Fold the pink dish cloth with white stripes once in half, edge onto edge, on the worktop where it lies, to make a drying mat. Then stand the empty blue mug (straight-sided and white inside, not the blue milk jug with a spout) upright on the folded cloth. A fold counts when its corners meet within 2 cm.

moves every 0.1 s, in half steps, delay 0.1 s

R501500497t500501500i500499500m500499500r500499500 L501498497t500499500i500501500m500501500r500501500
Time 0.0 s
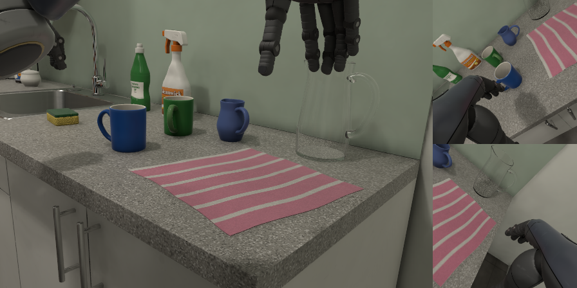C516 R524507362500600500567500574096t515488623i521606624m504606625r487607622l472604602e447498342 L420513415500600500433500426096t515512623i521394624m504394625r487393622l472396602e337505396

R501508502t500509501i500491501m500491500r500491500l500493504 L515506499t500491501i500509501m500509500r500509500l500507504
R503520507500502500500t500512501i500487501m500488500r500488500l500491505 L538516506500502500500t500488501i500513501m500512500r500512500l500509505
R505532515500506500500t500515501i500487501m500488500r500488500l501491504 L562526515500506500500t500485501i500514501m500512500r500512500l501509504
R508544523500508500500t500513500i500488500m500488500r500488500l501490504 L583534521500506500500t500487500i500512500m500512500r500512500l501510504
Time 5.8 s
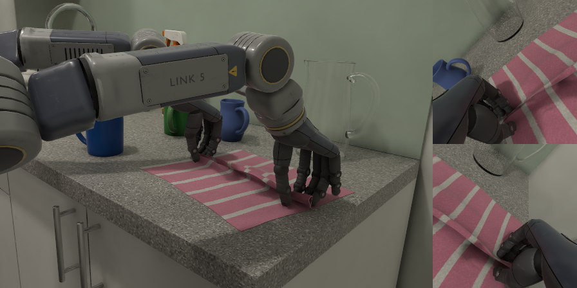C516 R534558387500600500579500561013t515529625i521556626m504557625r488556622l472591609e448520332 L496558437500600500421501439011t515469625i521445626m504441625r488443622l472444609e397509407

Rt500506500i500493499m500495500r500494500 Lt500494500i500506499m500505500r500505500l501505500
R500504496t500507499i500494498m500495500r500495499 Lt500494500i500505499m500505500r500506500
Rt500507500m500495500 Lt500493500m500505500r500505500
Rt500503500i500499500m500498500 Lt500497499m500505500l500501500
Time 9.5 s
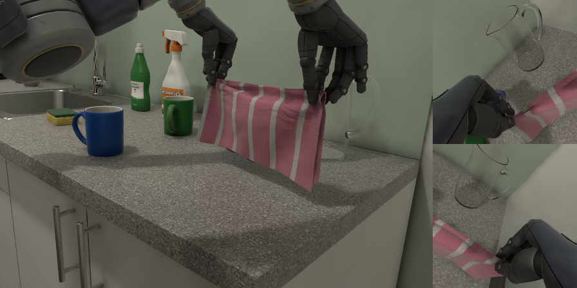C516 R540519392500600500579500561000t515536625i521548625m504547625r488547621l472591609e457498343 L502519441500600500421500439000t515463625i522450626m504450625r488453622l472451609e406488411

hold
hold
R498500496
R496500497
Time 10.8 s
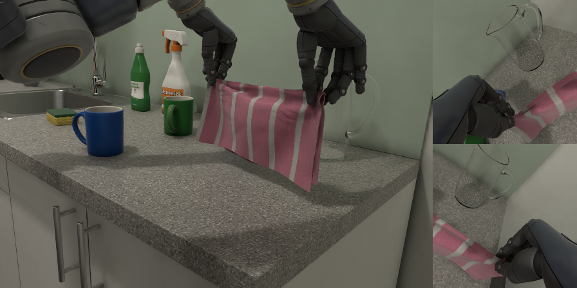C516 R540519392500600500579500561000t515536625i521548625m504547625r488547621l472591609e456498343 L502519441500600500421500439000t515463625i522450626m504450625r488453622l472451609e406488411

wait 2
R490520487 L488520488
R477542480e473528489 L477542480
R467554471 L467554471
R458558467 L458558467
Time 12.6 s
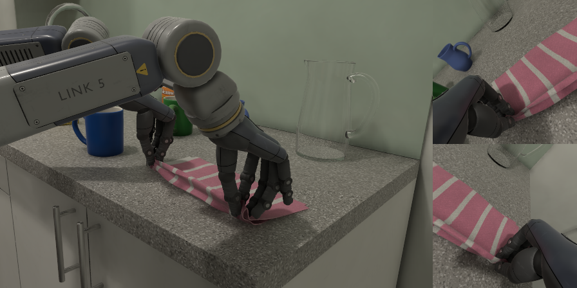C516 R512556370500600500579500561000t515536625i521548625m504547625r488547621l472591609e428528317 L474556420500600500421500439000t515463625i522450626m504450625r488453622l472451609e375517405

R501500497
hold
L501498497
hold
R498498496t501512496i499495498m500500499r499502501l500498500 L498498496t501490497i499504498m500498500r499495501l498496501
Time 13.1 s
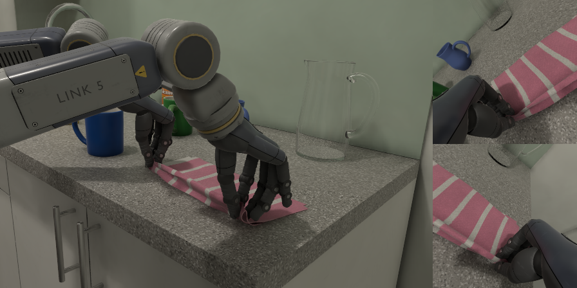C516 R512556370500600500579500561000t515536625i521548625m504547625r488547621l472591609e428528317 L474556420500600500421500439000t515463625i522450626m504450625r488453622l472451609e375517405

R496498495t501500498i500507501m500511501r499511502l500494501 L496498495t500513502i500481504m499477504r498478504l494480503
R494500492t500488499i500520501m500520500r499523501l501489501 L494498492t500539501i501456502m500461503r497457503l496459500
R493498490t501483500i500524501m500524501r499524500l500490500 L491498491t500547498i500452500m501454499r499454499l500458495
R491496491t500484500i500520499m500516499r500514499 L491496491i499470497r502470497
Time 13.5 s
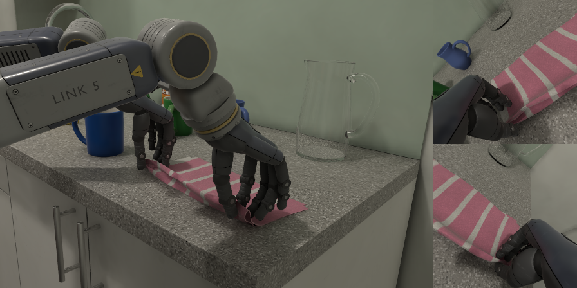C516 R511556369500600500579500561015t515531624i521559627m504562625r487564623l473581610e427529316 L473556419500600500421500439053t515487628i522419629m503419629r485420626l467420612e374517404

R489492490t500492500m500508500r501507499 L490492489i499485496m500484496r503486497l502487495
R489480490i500504499l500499500 L490480489m500495499r502492498l503492496
R491460491 L494464492e499482512
R495440485500498500500 L499454494497500504500r500497499e512470521
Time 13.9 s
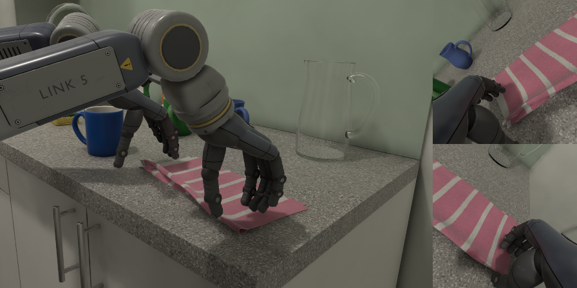C516 R508551368500600500579500561040t515519624i521574625m504574625r487574622l472577609e426528316 L471552417500600500421500439096t515510624i521396625m504396626r488396622l471398604e372516405

R497424470500494500500 L508454489494500510500e531466523
R500418453500490500500 L517466485489500514500e550462523
R504424438500488500500 L525486484485500520500
R510430431500486500500e521468541 L525512484485500520500
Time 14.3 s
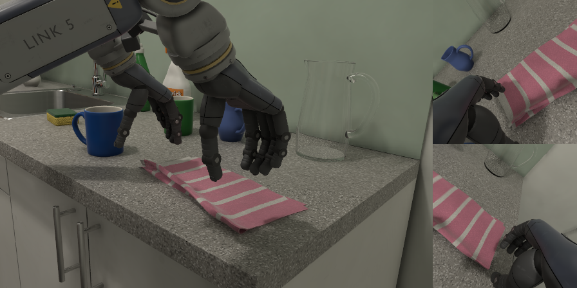C516 R508535359501600500575499566041t515519624i521575625m504574625r487575622l472577609e427523322 L473545415490599492422487439096t515510624i521396625m504396626r488395622l472397603e381509410

R509434430501484502500 L516540488491500513500
R507442439499486503500 L501550488496500506500
R503456454498488501500 L483542482498500501500
R502474471 L471526476
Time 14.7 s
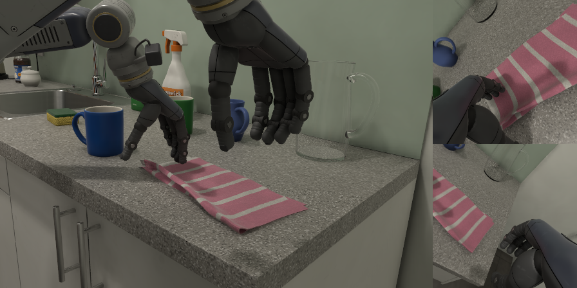C516 R510523347500600500568500573041t515519624i521575625m504574625r487575622l472577609e433516330 L474554412483598487423479440096t515510624i521396625m504396626r488395622l472397603e384511408

R500488487500498500500 L465510472
L464494470
L469474472m500501500e479492503
L474448483500498500500e487478510
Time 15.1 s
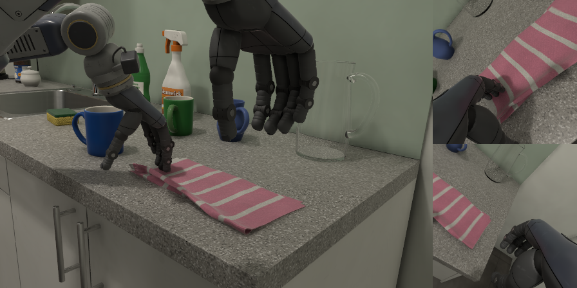C516 R510521345500600500567500574041t515519624i521575625m504574625r487575622l472577609e434515332 L467553406484598488423480440096t515510624i521396625m504396626r488395622l472397603e378514407

L479424497504496498500e490470516
L477414513507492492500e485470516
L472412531513486485500e472474511
L466420549515480484500e463478506
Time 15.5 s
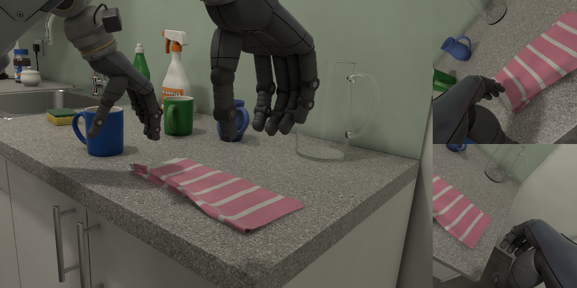C516 R510521345500600500567500574041t515519624i521575625m504574625r487575622l472577609e434515332 L463538408489599491425486436096t515510624i521396625m504396625r488395622l472397603e376509409

L460434565514476487500e459482502
L456454576511476490500e459488497
L455476583506478495500e460494495
L455492587504478498500e463498493
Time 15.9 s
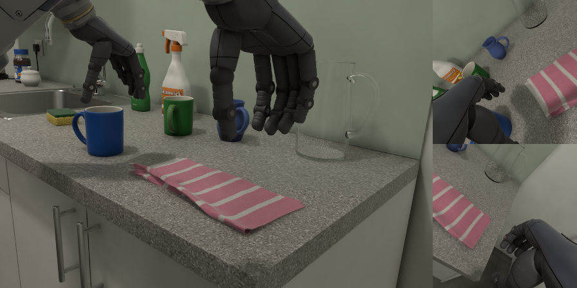C516 R510521345500600500567500574041t515519624i521575625m504574625r487575622l472577609e434515331 L454526424499600499436499423096t515510624i521396625m504396625r488395622l472397603e367505410

L453500588502476499500e471498494
L459502577502480499500e478498495
R500500496 L469502557500486500500
L482500533500492500500
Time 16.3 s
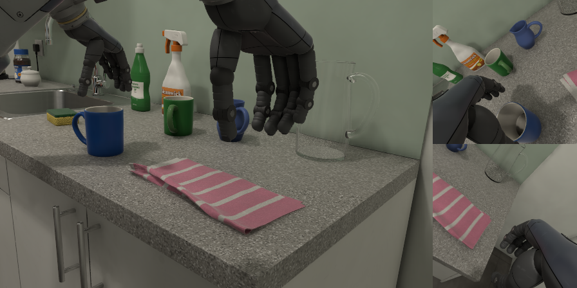C516 R510521345500600500567500574041t515519624i521575625m504574625r487575622l472577609e434515332 L444526444500600500450500414096t515510624i521396625m504396625r488395622l472397603e359504408

L492500511
L499498498503498501500
hold
L501498497500500500500
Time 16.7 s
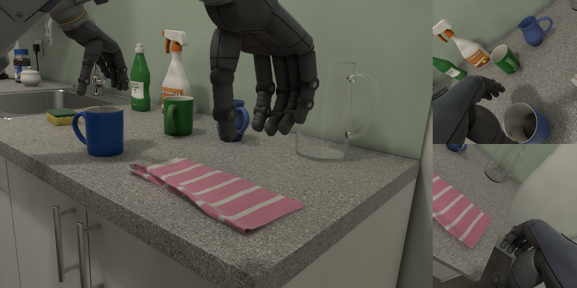C516 R510521345500600500567500574041t515519624i521575625m504574625r487575622l472577609e434515332 L443526445500600500452500413096t515510624i521396625m504396625r488395622l472397603e359505408

hold
hold
L498524496
L498548496
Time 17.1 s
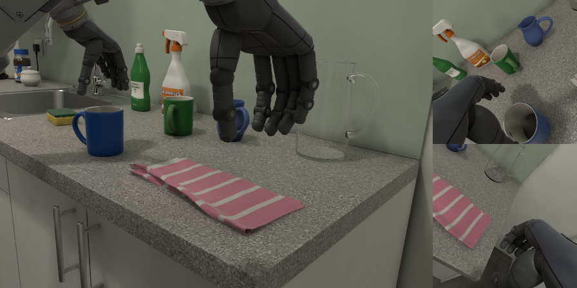C516 R510521345500600500567500574041t515519624i521575625m504574625r487575622l472577609e434515332 L443527446500600500451500413096t515510624i521396625m504396625r488395622l472397603e359504408

L499556498
L499554498e492524484
L499550498e493520486
L501540497e497520488
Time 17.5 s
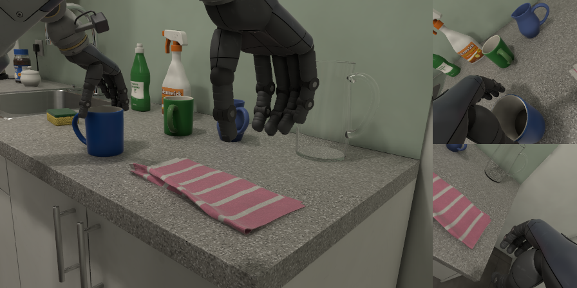C516 R510521345500600500567500574041t515519624i521575625m504574625r487575622l472577609e434515331 L443540446500600500451500413096t515510624i521396625m504396625r488395622l472397603e357512404

L500524496e499512494
Le499504498
hold
hold
hold
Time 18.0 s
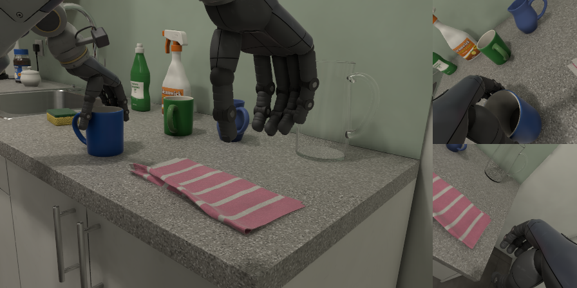C516 R510521345500600500567500574041t515519624i521575625m504574625r487575622l472577609e434515332 L443544446500600500451500413096t515511624i521396625m504396625r488395622l472397603e357513403

Lt500493501i500506501m500504500r500504500l500503502
Lt500486501i500515501m500512500r500512500l501509504
Lt500487500m500512500
Lt500503500i500511500m500512500r500511500l500507503
Li500498500m500512500r500511500l500510503
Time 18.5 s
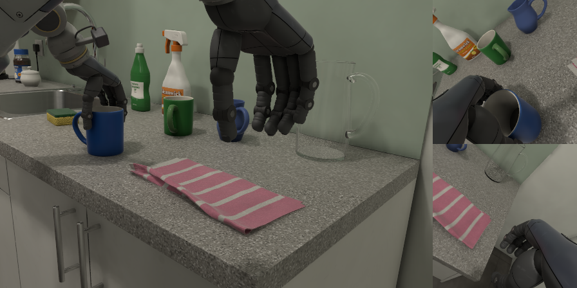C516 R510521345500600500567500574041t515519624i521575625m504574625r487575622l472577609e434515332 L443544446500600500451500413076t515501625i521410626m504409625r488408622l473406607e357513403

Lt500504500i500499500m500508500r500507500l500509502
Lt501476501i499505500m500499500r500502500l500503501
Lt501457498i499517500m500502499l500498500
Lt502451493i499522499m500508499
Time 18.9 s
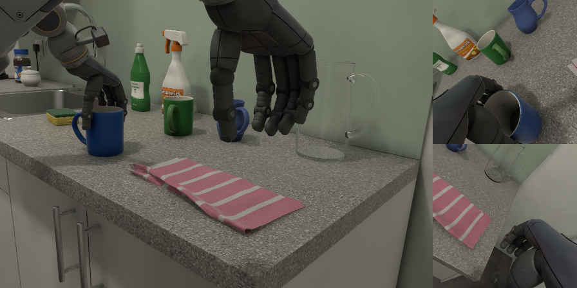C516 R510521345500600500567500574041t515519624i521575625m504574625r487575622l472577609e434515332 L443543446500600500451500413072t515495625i521409625m504409626r488414622l472412609e357513403

Lt502461494i499526498m500514498
Li499528498m501515498r500501500l500501500
Lm501515498
Li499527498
L501494497
L501474497
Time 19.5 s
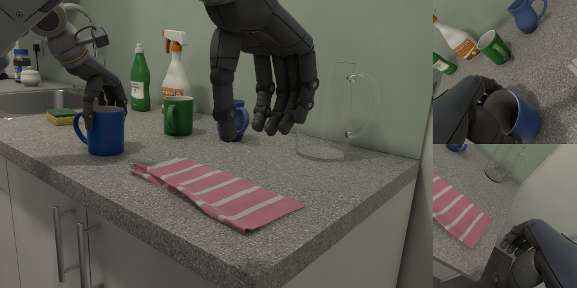C516 R510521345500600500567500574041t515519624i521575625m504574625r487575622l472577609e434515332 L443543446500600500451500413070t515494625i521409625m504409625r488414622l472413609e357513403

L506450495
L529446477
L553456457e546474527
L571474444e560480525
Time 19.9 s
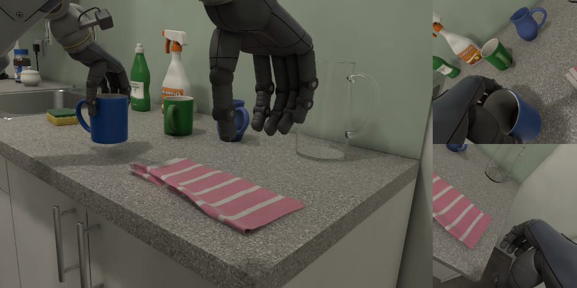C516 R510521345500600500567500574041t515519624i521575625m504574625r487575622l472577609e435515332 L449534442500600500451500413070t515494625i521409625m504409625r488414622l472413609e362509407

L580490440e571488520
L582496439e578492516
L580496440e581488513
L580496440e583488507
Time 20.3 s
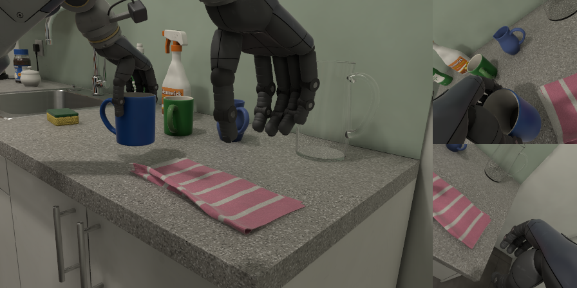C516 R510521345500600500567500574041t515519624i521575625m504574625r487575622l472577609e434515331 L466533429500600500452500413070t515494625i521409625m504409625r488414622l472413609e378506411

L581496438e584490500
L581496438e588488494
L581496438e588486490
L581496438e587486483
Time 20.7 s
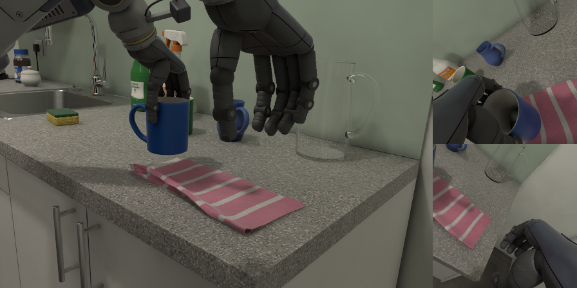C516 R510521345500600500567500574041t515519624i521575625m504574625r487575622l472577609e434515331 L482533418500600500452500413070t515494625i521409625m504409625r488414622l472413609e392504410

L580496440e586484477
L577502442e580486473
L568512448e570494469
L540528468t501462493e538506478
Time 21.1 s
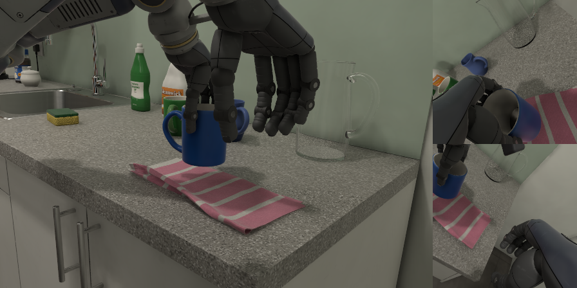C516 R510521345500600500567500574041t515519624i521575625m504574625r487575622l472577609e434515331 L499534405500600500451500413070t515494625i521409625m504409625r488414622l472413609e411501406

L514540487e507518488
L499538498e496518495
L497524499
L497510499
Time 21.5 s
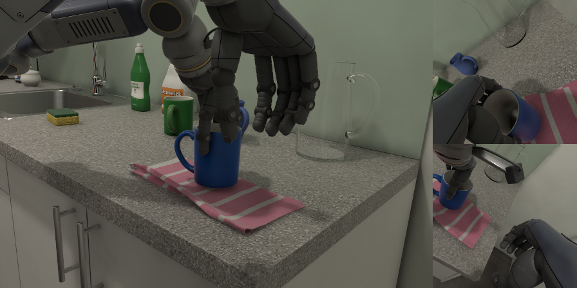C516 R510521345500600500567500574041t515519624i521575625m504574625r487575622l472577609e434515331 L503542402500600500451500413070t514494625i521409625m504409625r488414622l472413609e415504402

hold
hold
hold
L497498499t502471497i499520499m501511499
Lt500490500i500507500m500504500
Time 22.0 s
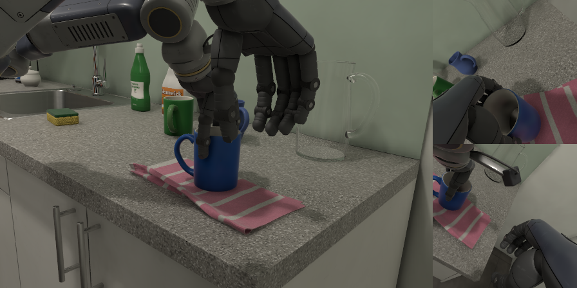C516 R510521345500600500567500574041t515519624i521575625m504574625r487575622l472577609e434515332 L503543402500600500451500413070t514494625i521409625m504409625r488414622l472413609e415505402

Lt500501500i500499500m500499500r500499500l500499500
Lt500502500i500498500m500498500r500497500
Lt500502500i500497500m500497500r500496500
Lt500503500i500496500m500496500r500495500l500496499
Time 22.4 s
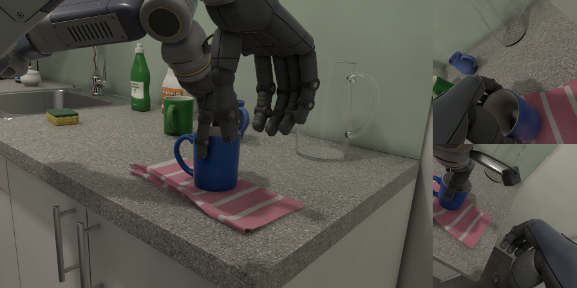C516 R510521345500600500567500574041t515519624i521575625m504574625r487575622l472577609e434515332 L503543403500600500451500413076t514498625i521407625m504407625r488412622l472412609e415505402

Lt501512499i500491500m500489500r500485500l500487495
L499500498t501514498i500492500m500488500
Li500494499r500490499l500492496
Li500497499r500494499l500494497
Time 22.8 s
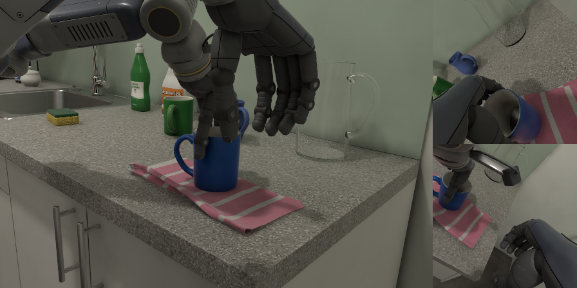C516 R510521345500600500567500574041t515519624i521575625m504574625r487575622l472577609e434515332 L503543403500600500451500413096t515508624i521397625m504397626r487399622l472402605e415505402

Lt500501500r500496500
Li500497499
Li500497499
hold
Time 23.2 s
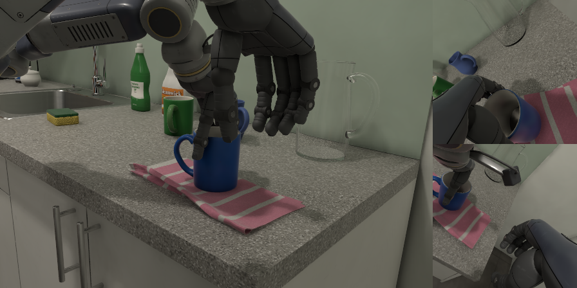C516 R510521345500600500567500574041t515519624i521575625m504574625r487575622l472577609e434515332 L503543403500600500451500413096t515513623i521396625m504394625r487393622l472396603e415505402

hold
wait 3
L499494498
L499476498
L499454498
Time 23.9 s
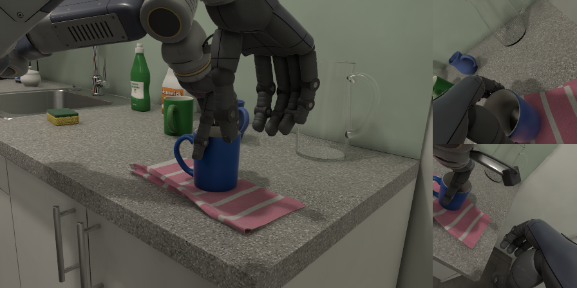C516 R510521345500600500567500574041t515519624i521575625m504574625r487575622l472577609e434515332 L503543403500600500451500413096t515512623i521394624m504394625r487393622l472396602e415505402

L498436496
L494428496e509462509
L473430499
L448438502
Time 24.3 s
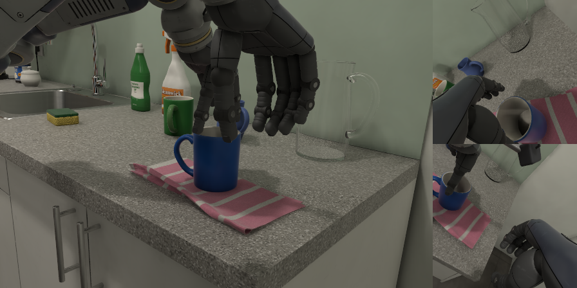C516 R510521345500600500567500574041t515519624i521575625m504574625r487575622l472577609e434515331 L502531402500600500451500413096t515512623i521394624m504394625r487393622l472396602e417499403

L428450503
L418458505
L416462504e445496524
L422466503e446492521
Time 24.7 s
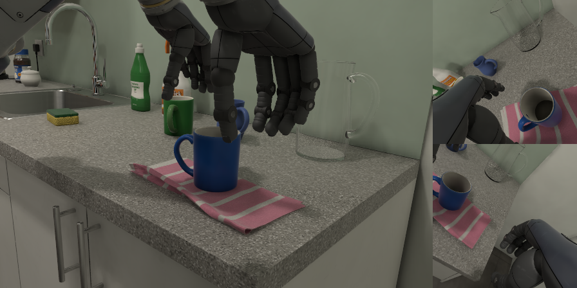C516 R510521345500600500567500574041t515519624i521575625m504574625r487575622l472577609e434515331 L486518404500600500451500413096t515512623i521394624m504394625r487393622l472396602e405497410

L439472502e454482519
L458480500e464472517
L479490499
hold
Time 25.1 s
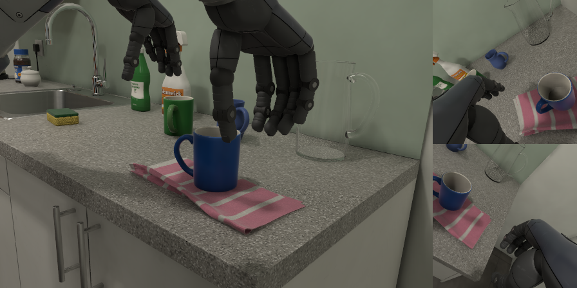C516 R510521345500600500567500574041t515519624i521575625m504574625r487575622l472577609e434515332 L475513405500600500451500413096t515512623i521394624m504394625r487393622l472396602e397493413

hold
hold
hold
hold
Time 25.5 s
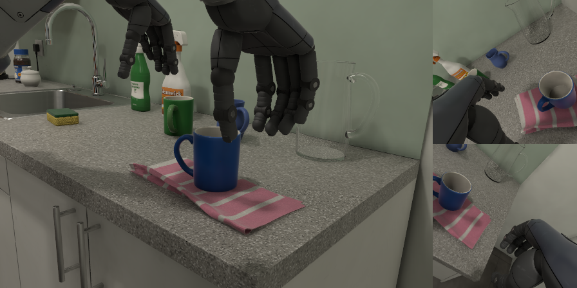C516 R510521345500600500567500574041t515519624i521575625m504574625r487575622l472577609e434515332 L474513405500600500451500413096t515512623i521394624m504394625r487393622l472396602e397493413

hold
hold
hold
hold
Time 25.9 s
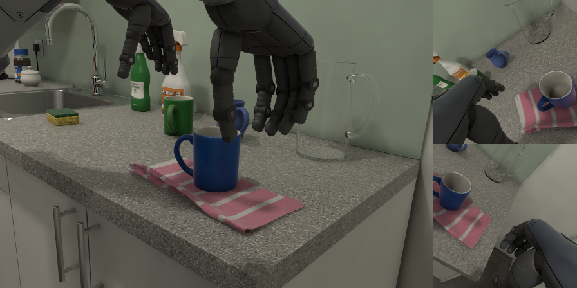C516 R510521345500600500567500574041t515519624i521575625m504574625r487575622l472577609e434515332 L474513405500600500451500413096t515512623i521394624m504394625r487393622l472396602e397493413

hold
hold
hold
hold
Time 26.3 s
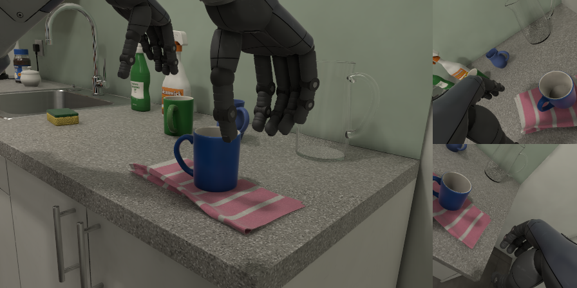C516 R510521345500600500567500574041t515519624i521575625m504574625r487575622l472577609e434515332 L474513405500600500451500413096t515512623i521394624m504394625r487393622l472396602e397493413

done
